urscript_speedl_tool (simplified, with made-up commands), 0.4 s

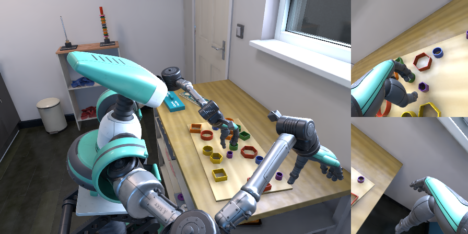R 359 502 504, 0 100 0, 97 0 25, 96, tips 15 -12 123, 21 106 124, 4 106 125, -13 107 122, -28 104 102. L 202 628 840, 0 100 0, -84 0 -55, 34, tips 15 -23 124, 24 -71 125, 6 -72 125, -10 -40 66, -21 -39 60. Base. Camera 696, -2 50 87, 100 5 0

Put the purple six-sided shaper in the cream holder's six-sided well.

right: speedl(in_tool([0.000, 0.000, 0.000, 0.00, 0.00, 0.00]), a=5)
right: rq_move(0)
right: set_thumb([0.000, 0.000, 0.000])
right: set_index([0.000, 0.000, 0.000])
right: set_middle([0.000, 0.000, 0.000])
right: set_ring([0.000, 0.000, 0.000])
right: set_little([0.000, 0.000, 0.000])
left: speedl(in_tool([0.039, 0.017, 0.022, 0.02, 0.00, 0.02]), a=5)
left: rq_move(165)
left: set_thumb([0.000, 0.000, 0.000])
left: set_index([0.000, 0.000, 0.000])
left: set_middle([0.000, 0.000, 0.000])
left: set_ring([0.000, 0.000, 0.000])
left: set_little([0.000, 0.000, 0.000])
set_base([0.000, 0.000, 0.000])
